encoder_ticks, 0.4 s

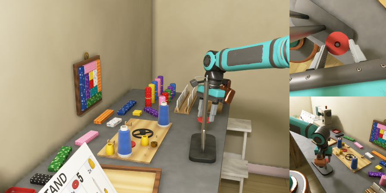R joints 32 -10 115 11 77 77, 481 -219 114, 6 18 -98, 93 -38 -1, 53. Base. Camera 30 867 572, 54 -78 -31, -82 -57 0
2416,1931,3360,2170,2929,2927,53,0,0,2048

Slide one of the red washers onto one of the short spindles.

2416,1948,3423,2174,2850,2912,47,0,0,2048
